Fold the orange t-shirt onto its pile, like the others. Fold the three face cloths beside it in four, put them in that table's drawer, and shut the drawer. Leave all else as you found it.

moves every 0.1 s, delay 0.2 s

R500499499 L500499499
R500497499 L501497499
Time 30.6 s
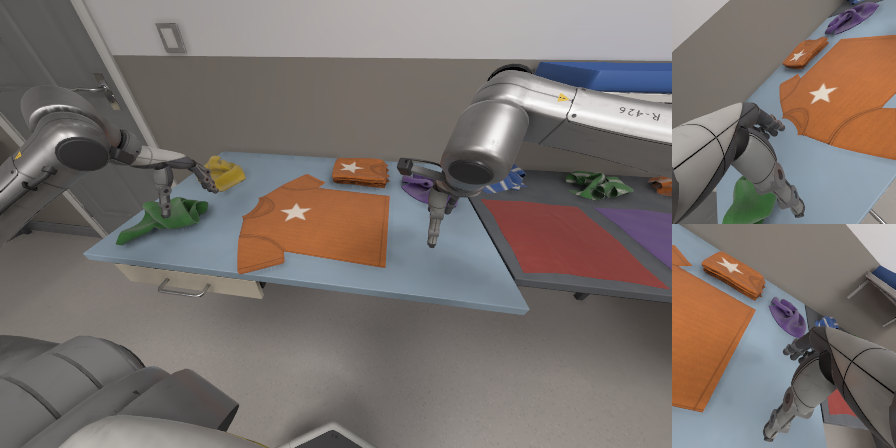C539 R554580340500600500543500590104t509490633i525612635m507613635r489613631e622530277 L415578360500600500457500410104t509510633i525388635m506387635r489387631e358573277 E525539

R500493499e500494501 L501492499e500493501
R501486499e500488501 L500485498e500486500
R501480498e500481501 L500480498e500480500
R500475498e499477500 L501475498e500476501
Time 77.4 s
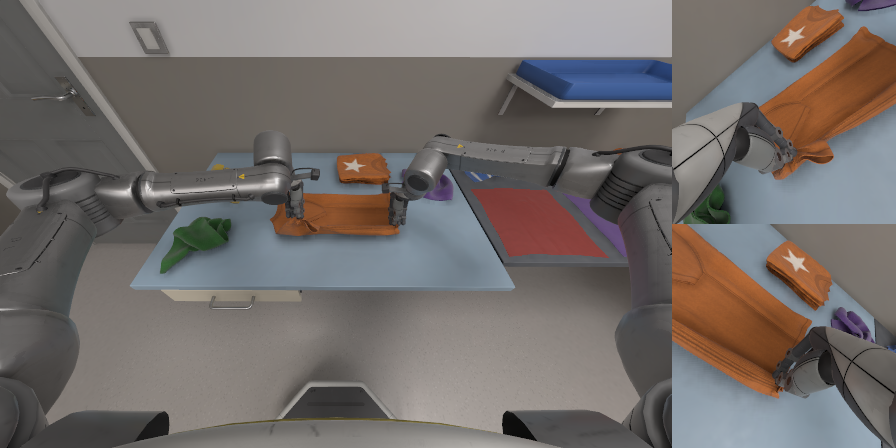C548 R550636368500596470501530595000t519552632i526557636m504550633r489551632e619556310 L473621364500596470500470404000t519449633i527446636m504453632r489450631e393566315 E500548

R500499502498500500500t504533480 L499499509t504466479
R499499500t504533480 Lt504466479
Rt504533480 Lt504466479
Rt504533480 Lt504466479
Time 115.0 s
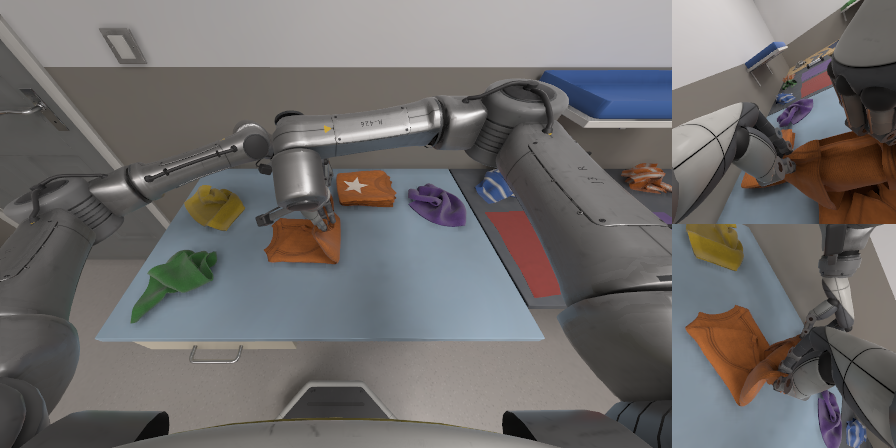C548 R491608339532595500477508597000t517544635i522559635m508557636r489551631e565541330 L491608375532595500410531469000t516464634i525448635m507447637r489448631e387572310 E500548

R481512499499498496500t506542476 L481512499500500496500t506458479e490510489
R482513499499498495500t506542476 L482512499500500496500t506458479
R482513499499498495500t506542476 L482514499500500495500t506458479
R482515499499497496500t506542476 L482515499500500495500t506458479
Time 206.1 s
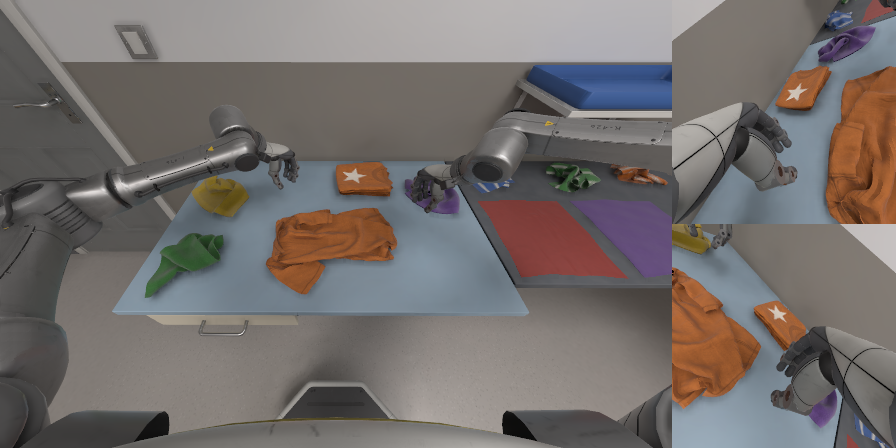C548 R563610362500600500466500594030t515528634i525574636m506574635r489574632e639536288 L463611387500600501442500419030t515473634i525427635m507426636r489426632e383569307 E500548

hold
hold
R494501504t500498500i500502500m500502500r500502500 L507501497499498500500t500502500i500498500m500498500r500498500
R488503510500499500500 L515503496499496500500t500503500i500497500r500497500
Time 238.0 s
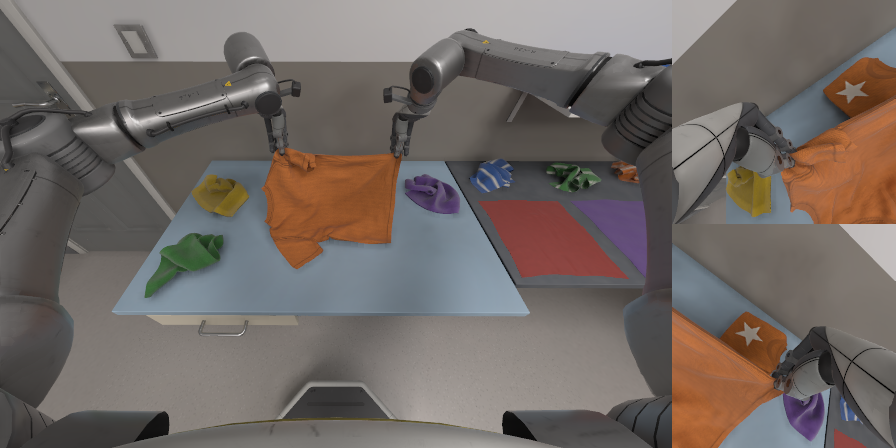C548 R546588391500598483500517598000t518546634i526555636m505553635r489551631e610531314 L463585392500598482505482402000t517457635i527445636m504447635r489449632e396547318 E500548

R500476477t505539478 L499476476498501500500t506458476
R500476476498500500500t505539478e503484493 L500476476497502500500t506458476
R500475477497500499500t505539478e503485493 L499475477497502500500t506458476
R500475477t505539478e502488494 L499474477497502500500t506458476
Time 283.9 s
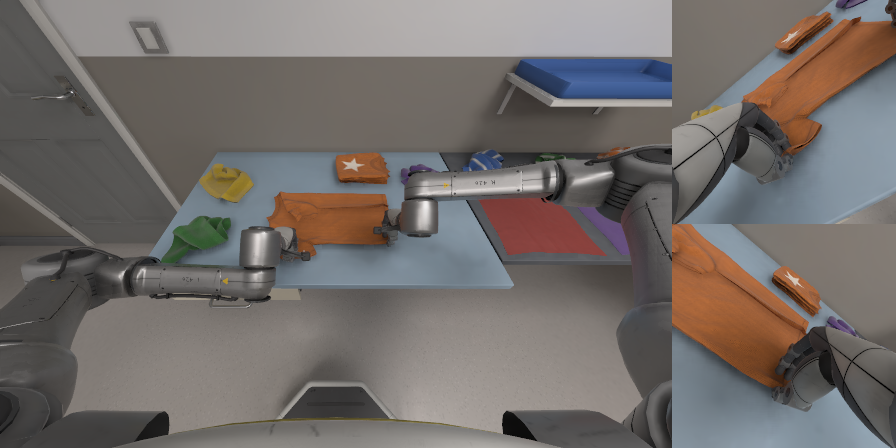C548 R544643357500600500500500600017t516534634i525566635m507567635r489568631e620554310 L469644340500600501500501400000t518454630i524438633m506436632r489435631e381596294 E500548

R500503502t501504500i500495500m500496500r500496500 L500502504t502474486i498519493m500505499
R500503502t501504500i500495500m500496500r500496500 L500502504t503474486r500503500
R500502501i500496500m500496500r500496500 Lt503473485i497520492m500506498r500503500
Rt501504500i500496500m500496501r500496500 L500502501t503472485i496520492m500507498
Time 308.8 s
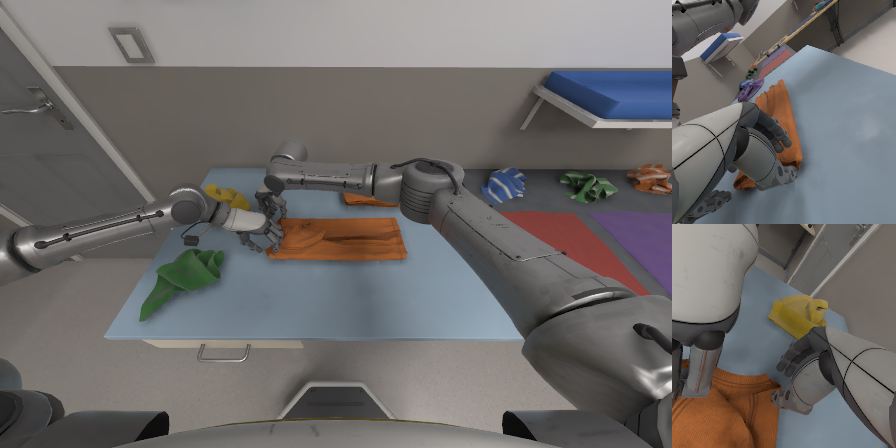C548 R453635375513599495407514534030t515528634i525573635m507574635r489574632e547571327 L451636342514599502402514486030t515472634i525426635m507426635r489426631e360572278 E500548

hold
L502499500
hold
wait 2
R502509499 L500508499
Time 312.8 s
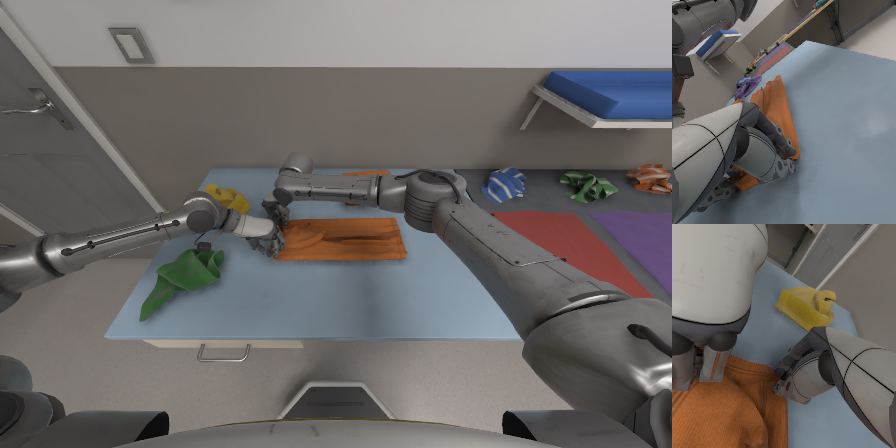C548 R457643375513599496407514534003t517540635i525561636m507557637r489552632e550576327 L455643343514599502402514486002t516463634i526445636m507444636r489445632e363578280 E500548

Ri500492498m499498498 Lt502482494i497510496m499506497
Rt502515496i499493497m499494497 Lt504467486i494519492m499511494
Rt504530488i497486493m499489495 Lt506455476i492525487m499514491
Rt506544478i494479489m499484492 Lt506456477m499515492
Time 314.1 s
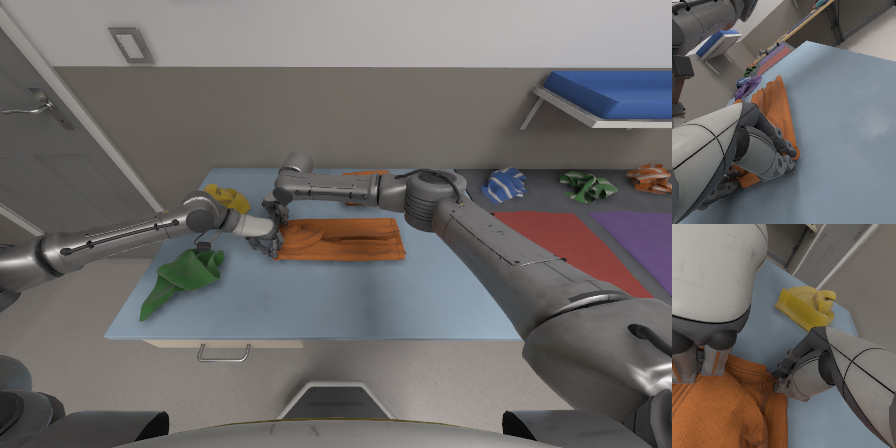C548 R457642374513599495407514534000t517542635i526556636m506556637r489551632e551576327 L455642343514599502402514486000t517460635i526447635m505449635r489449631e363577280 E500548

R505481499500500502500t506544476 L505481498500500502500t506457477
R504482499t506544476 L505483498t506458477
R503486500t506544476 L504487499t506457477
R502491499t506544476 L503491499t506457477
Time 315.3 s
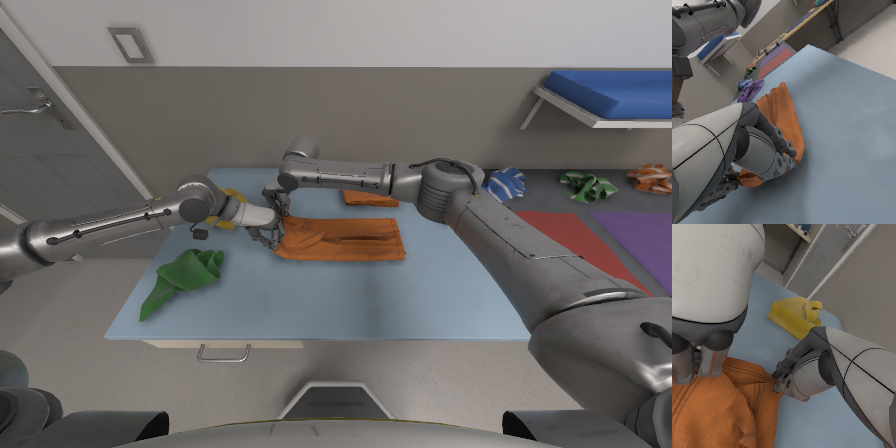C548 R459632374509599495407510534000t517542635i526556635m507557637r489551632e556572328 L457632342511599502402511486000t517460635i526447635m506449635r489449631e363572282 E500548

R513476501500500504500t506544476 L512476498500500504500t506458477
R518468500500500505500t506544476 L519469498500500505500t506458477
R524465500500500505500t506544476 L524466498500500506500t506457477
R526468500500500505500t506544476e531486500 L526468498500500506500t506457477
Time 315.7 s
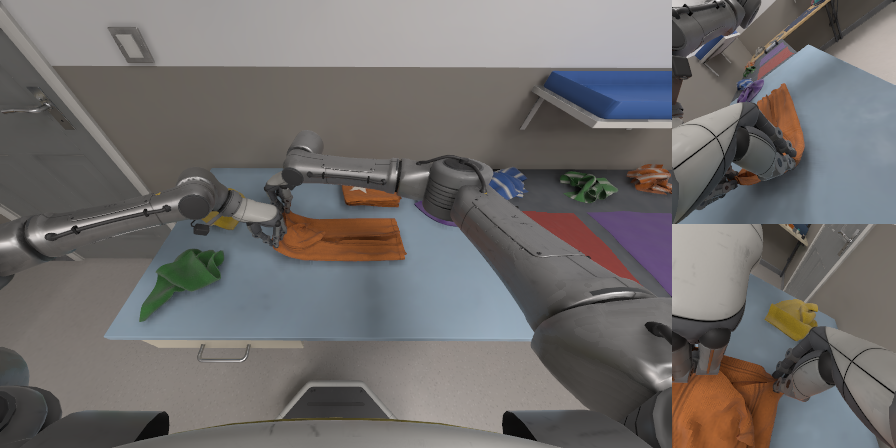C548 R462627375507600495406508534000t517542635i526556635m507557637r489551632e561570329 L460626342508600502401508486000t517460635i526447635m506449635r489449631e364570285 E500548

R529472500499500506500t506544476 L529471498500501506500t506457477
R531473500499500506500t506544476 L531474499501501506500t506457477
R535477500499500506500t506544476 L535476499501500506500t506457477
R538480500500499506500t506544476 L538479499500500506500t506457477
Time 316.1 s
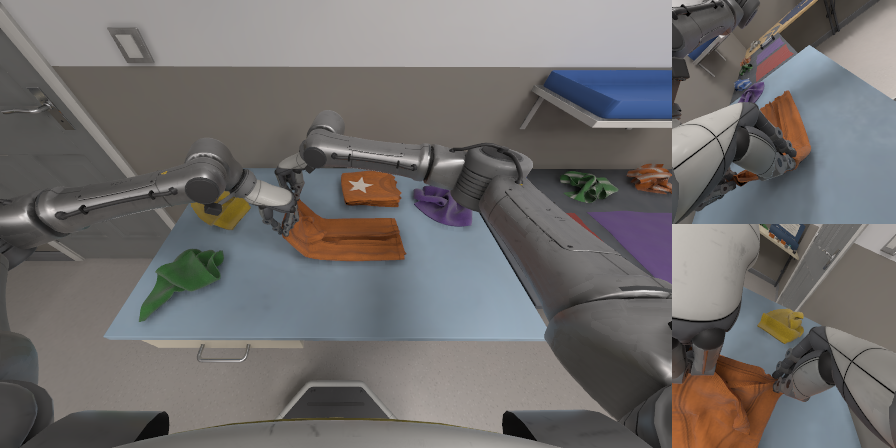C548 R473612375498600496406499534000t517542635i526556636m507557637r489551632e578564328 L472612341498600502401498487000t517460635i526447635m506448635r489449631e373564298 E500548

R540484500500499506500t506544476 L540484499500500506500t506457477
R541489499499500507500t506544476 L541489499500500507500t506457477
R542492499499500507500t506544476 L542493499500500507500t506457477
R542495500500500507500t506544476 L542495499500500507500t506457477
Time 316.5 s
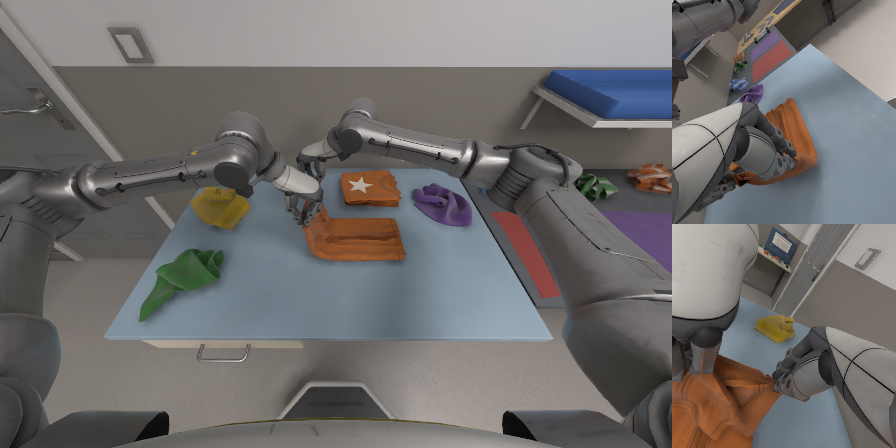C548 R488604375489599496406491534000t517542635i526556636m507557637r489551632e595564323 L487604341489599502401489487000t517460635i526447635m506448635r489449631e388561312 E500548

R542498500500500507500t506544476 L542497499501500507500t506457477e549490527
R542501499499500507500t506544476 L542500499501500507500t506457477
R542505499499500507500t506544476e529510480 L541504499501500507500t506457477
R540509499499500507500t506544476e527511479 L541509500500500507500t506457477
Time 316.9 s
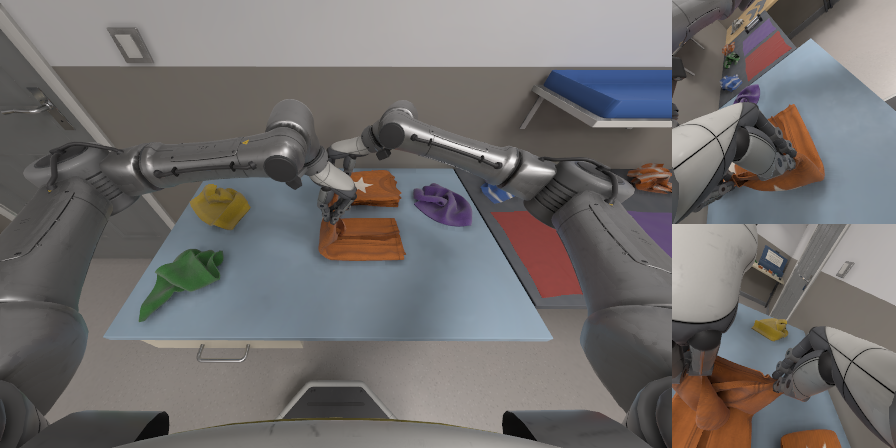C548 R505603376478597496408481534000t517542635i526556636m507557637r489551632e610568315 L504603341478598502403478487000t517460635i526447635m506448635r489449631e407558324 E500548

R539513500500500507500t506544476e523513480 L539513500500500507500t506457477
R537516500500500507500t506544476 L537516499501500506500t506457477
R534520500500500506500t506544476 L534519499501500505500t506457477
R532524499500500506500t506544476 L532523499501500505500t506457477
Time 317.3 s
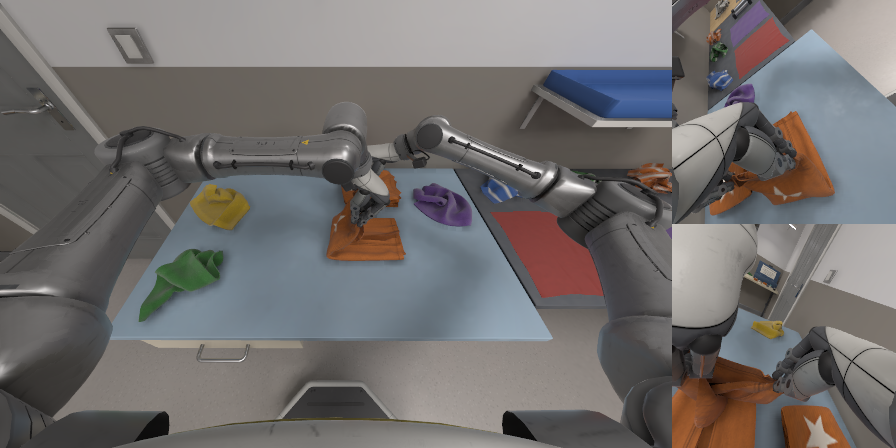C548 R522607376468595496411471534000t517542635i526556636m507557637r489551632e621573305 L520607342467594502406468487000t517460635i526447635m506448635r489449631e428557329 E500548

R529528499500499506500t506544476 L529527500501500506500t506457477
R527530500500500506500t506544476 L526530500501501506500t506457477
R523532500499500506500t506544476 L523532499500501506500t506457477
R520534499499500506500t506544476 L520534499500500506500t506457477
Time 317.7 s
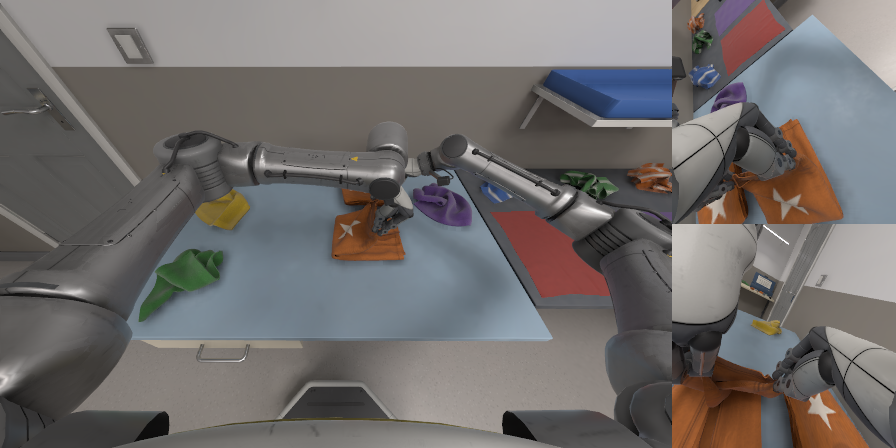C548 R535618376459591496414462534000t517542635i526556636m508557637r489551632e625582297 L534618342458591502410459486000t517460635i526447635m506448635r489449631e446561330 E500548

R516532499500500506500t506544475e495522493 L516532500501500505500t506457477
R511526500500500504500t506544475 L511526500501500503500t506457477
R505516500500500502500t506544476 L505516499501500502500t506457477
R501506499t506544476 L500507499t506457477
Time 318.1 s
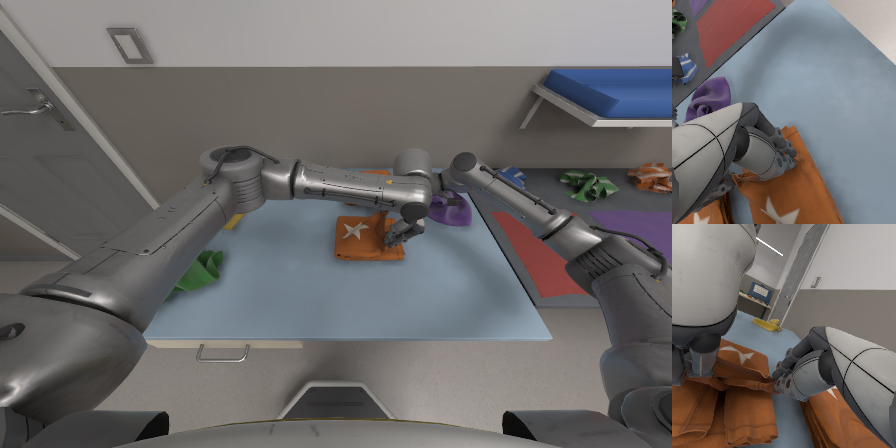C548 R543632376450587495418455534000t517542635i526556636m508557637r489551632e624591293 L541631342450587502414451487000t517460635i526447635m506448635r489449631e458567328 E500548

Rt506544476 Lt506457477
Rt506544475 Lt506457477
Rt506544475 Lt506457477
Rt506544476 Lt506457477
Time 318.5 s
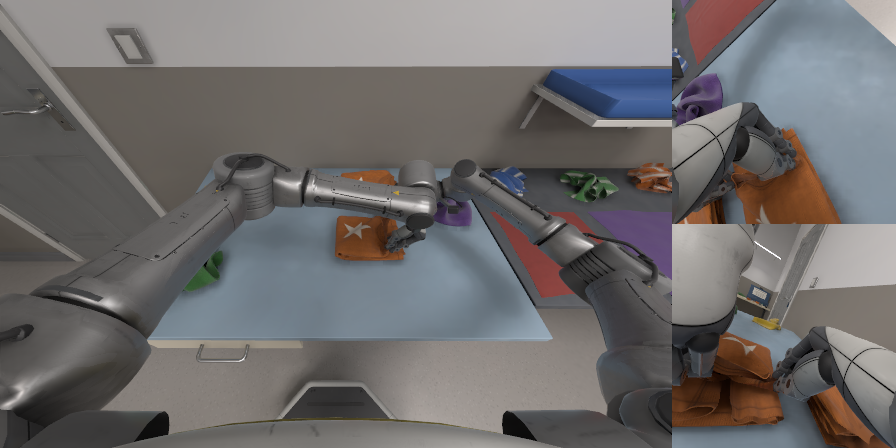C548 R544635376449586495418454534000t517542635i526556636m508557637r489551632e624593293 L542635342449586502415450486000t517460635i526447635m506448635r489449631e460568328 E500548

Rt506544476 Lt506457477
R498498499t506544476 L498499499t506457477
R497498500t506544475 Lt506457477
Rt506544475 Lt506457477
R499499499t506544476 Lt506457477
Rt506544476 Lt506457477
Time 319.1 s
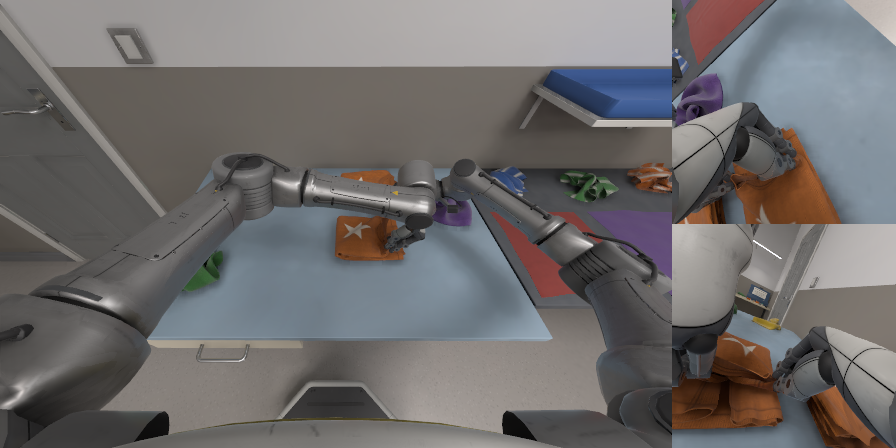C548 R544635376450586495418454534000t517542635i526556636m508557637r489551632e624593293 L542635342449586503414450486000t517460635i526447635m506448635r489449631e459568328 E500548

Rt506544476 Lt506457477
R501500499t506544475 L501500499t506457477
R503501499t506544475 L504501499t506457477
R506501499t506544475 L507502499t506457477
R508501499t506544476 L509502498t506457477
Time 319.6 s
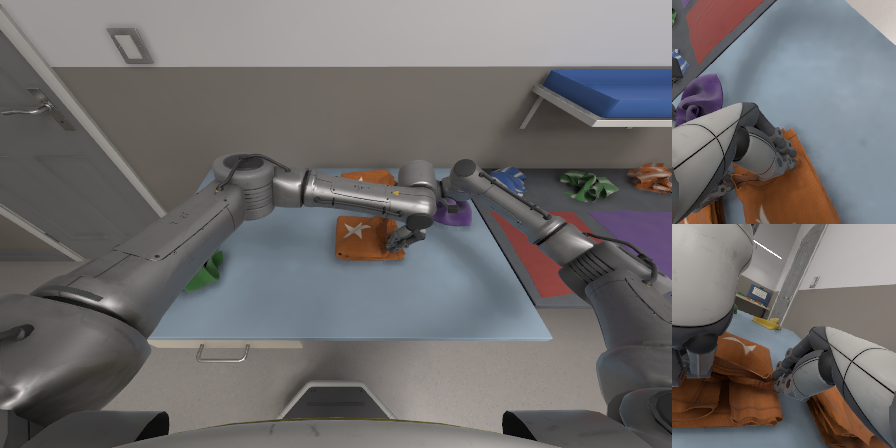C548 R544635376450586495418454534000t517542635i526556636m508557637r489551632e624593293 L543635342449586502414450486000t517460635i526447635m506448635r489449631e460568328 E500548

R509502499t506544476 L509502498t506457477
R509503499t506544476 L509502498t506457477
R507502499t506544475 L507502499t506457477
R504501500t506544475 L505501499t506457477
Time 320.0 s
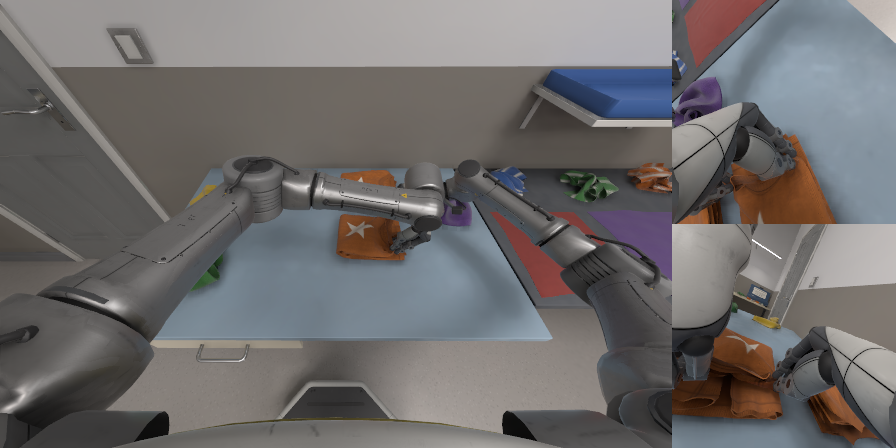C548 R548636376450586495418454534000t517542635i526556636m508557637r489551632e624593292 L547636342449586502414450487000t517460635i526447635m506448635r489449631e464569327 E500548

Rt506544475 L502500499t506457477
R500499499t506544476 L500499499t506457477
Rt506544476 Lt506457477
Rt506544476 Lt506457477
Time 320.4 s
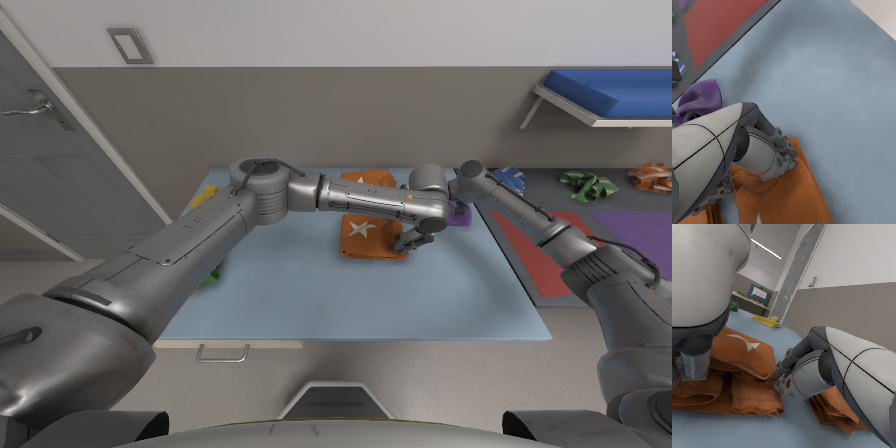C548 R550637377450586495418454534000t517542635i526556636m508557637r489551632e624593292 L549637342449586502414450486000t517460635i526447635m506448635r489449631e466569326 E500548

Rt506544475 Lt506457477
Rt506544475 Lt506457477
Rt506544475 Lt506457477
Rt506544476 Lt506458477
Rt506544476 Lt506458477
Rt506544476 Lt506457477
Rt506544475 Lt506457477
Rt506544475 Lt506457477
Rt506544475 Lt506457477
Rt506544476 Lt506457477
Rt506544476 Lt506457477
Rt506544476 Lt506457477
Rt506544475 Lt506457477
Rt506544475 Lt506458477
Rt506544475 Lt506458477
Rt506544476 Lt506457477
Rt506544476 Lt506457477
Rt506544476 Lt506457477
Rt506544475 Lt506457477
Rt506544475 Lt506457477
Rt506544475 Lt506458477
Rt506544476 Lt506458477
Rt506544476 Lt506457477
Rt506544476 Lt506457477
Rt506544475 Lt506457477
Rt506544475 Lt506457477
Rt506544475 Lt506458477
Rt506544476 Lt506458477
Rt506544476 Lt506457477
Rt506544476 Lt506457477
Rt506544475 Lt506457477
Rt506544475 Lt506458477
Rt505540478i494479489m498485491r500501500 Lt505461480i493522489m500510494r500499500
Rt502523489i497491495m499495495r500508500 Lt502477490i496509496m500500498r500492500
Rt499500497i499507499m499509498r500518502 Lt500499498i500490501m501487501r500482502
Rt498489499i500513500m499513499r500513500 Lt499509500i500484500m502483501r500487500
Rt498486500i499513500m499512499r500508499 Lt498512501i499486499m501483501r500491499
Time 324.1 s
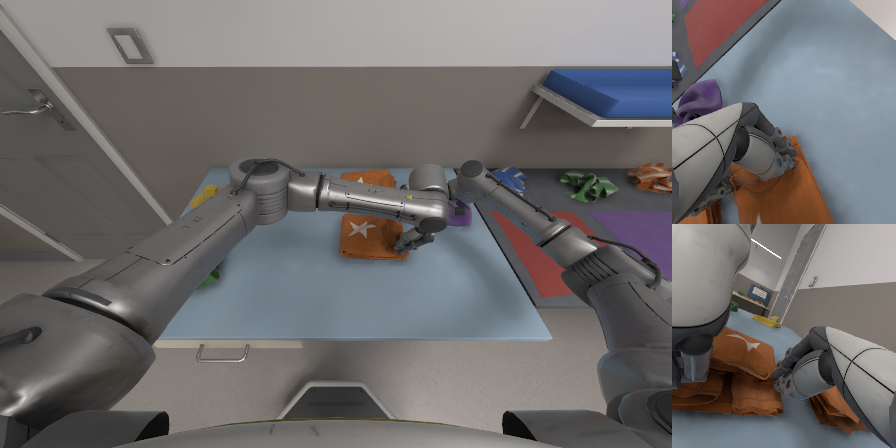C548 R550637377450586495418454534000t517543634i525558635m508560636r489559632e625593292 L549637342449586503414450486000t517458634i525443636m505445634r489441632e466569326 E500548

Rr500505499 Lt498512501i499489499r500495499
Rt499496501i499503501m499501500 Lt499504500i500496500m500497500
Rm500499500r500503500 Li501500500
Ri500499500 Lt500499500i500502500m500501500
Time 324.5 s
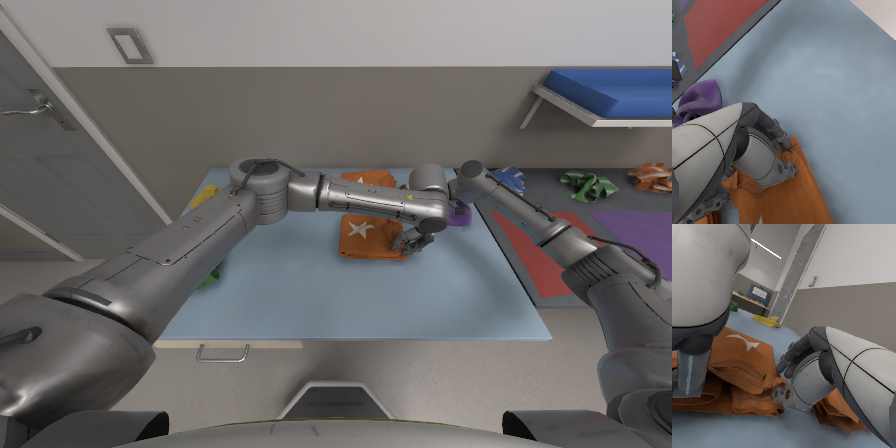C548 R550637377450586495418454534025t515530634i525571635m506571635r489569632e625593292 L549637342449586503414450486024t515469634i524429635m506429635r489430631e466569326 E500548

Rt500501500
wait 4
R505498499 L505499499
R511497498 L512498499
R518495497 L519497499
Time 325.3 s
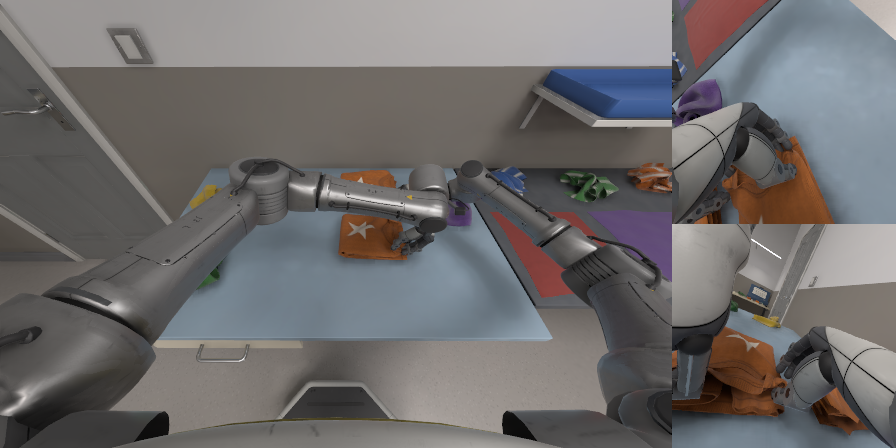C548 R550637377450586495418454534023t515531634i525570635m507570635r489570631e625593292 L549637342449586503414450486022t515469634i525431635m506430635r489430632e466569326 E500548

R521493497 L522495499e526494493
R519488498 L521490499500500500500e526484494
R516483499500501499500 L516485499500499499500e518481496
R511481499499504495500 L508482499501497495500e502484502
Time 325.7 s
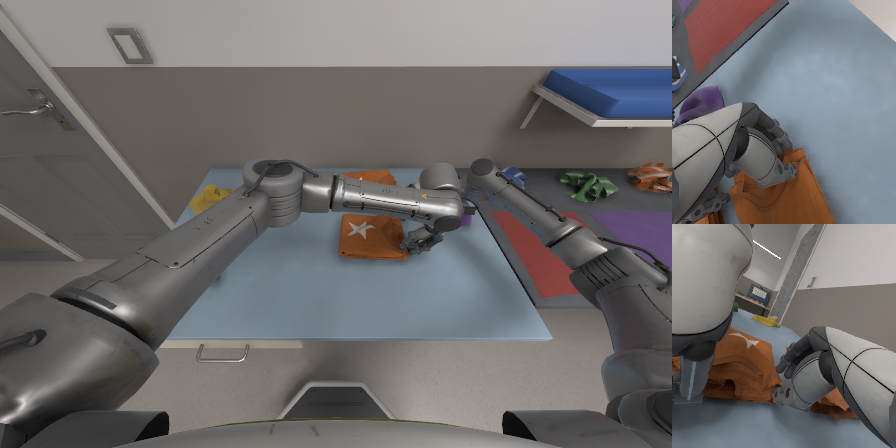C548 R558635376449586495418454534023t515531634i525570635m507570635r489570631e628591289 L557636342449586502415450487022t515469634i525431635m506430635r489430632e477566323 E500548

R505480499499508492500 L500482499502494491500
R501480499498510490500e515473496 L494481500503492489500
R500479499498510489500 L492481501502492489500
R500480500498510489500 L489480501502492489500
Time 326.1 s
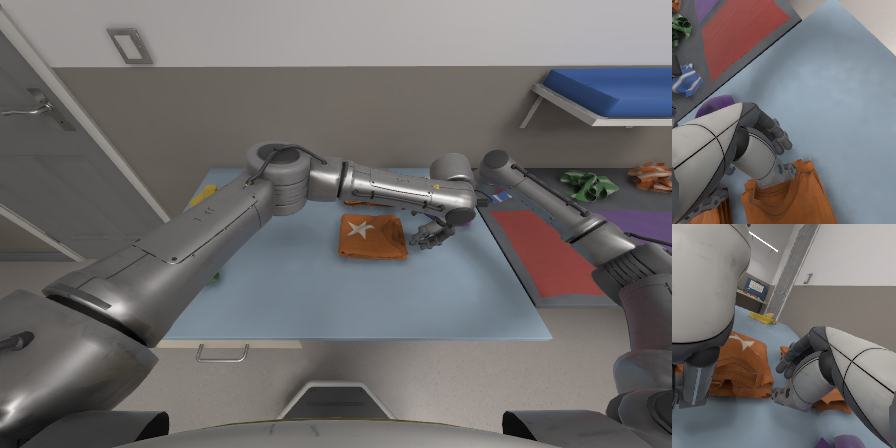C548 R562627376456590498418461541023t515531634i525570635m507570635r489570631e634582287 L560629342456590501412457480022t515469634i525431635m506430635r489430632e471560326 E500548

R500481500498510490500 L487481501502493490500
R499483500499508492500 L486484501502494492500
R498487500499505494500 L488487501501495494500
R499493500500503497500 L493492500
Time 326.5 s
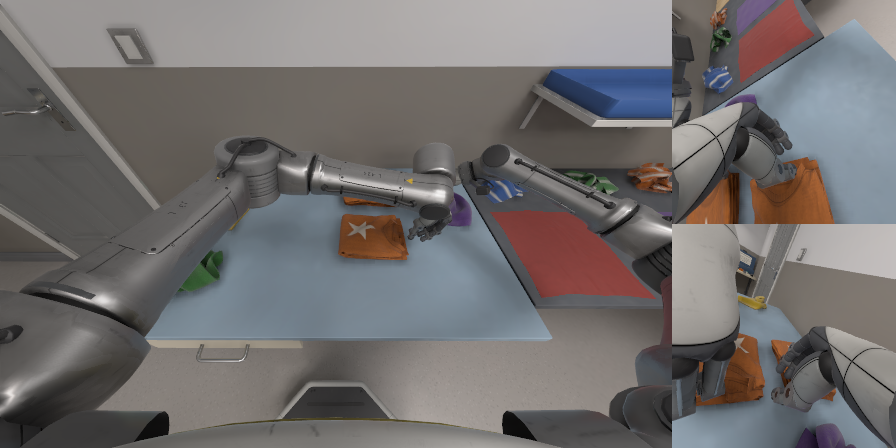C548 R564620377470595500420475554023t515531634i525570635m507570635r489570631e638571286 L557621343470596500409472469022t515469634i525431635m506430635r489430632e459560329 E500548

L497498499
R500499498 L499500499
hold
Rt500498500i500502500m500502500r500502500 L497498500t500502500i500498500m500498500r500498500
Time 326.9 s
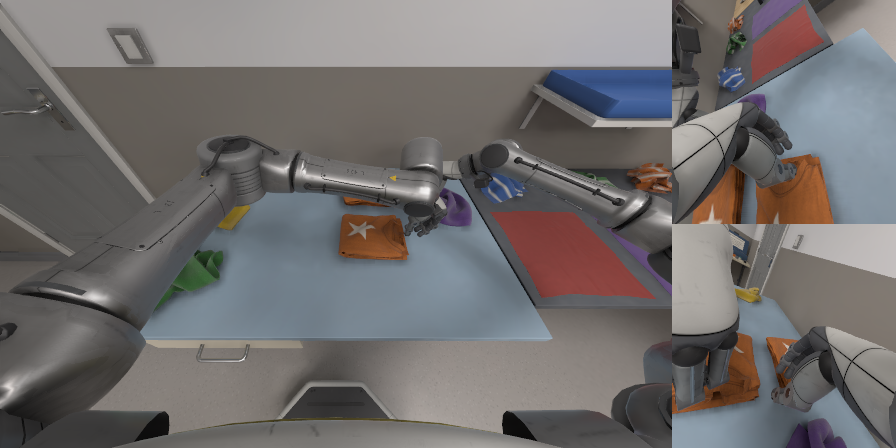C548 R564618377474597501421478557023t515531634i525570635m507570635r489570631e639569286 L555619343474597500409476466022t515469634i525431635m506430635r489430632e456561329 E500548

R498497499499503498500t499495500i500505500m500505500r500506500 L490497501501497499500t499505500i500494500m500495500r500494500
R497496499498506497500t499492500i500508500m500508500r500509500 L483495503501493498500t499508500i500491500m500492500r500491500
R496494499498509495500m500507500 L474493506501489496500t499507500
R495493499498510494500 L469491509501486495500m500496500
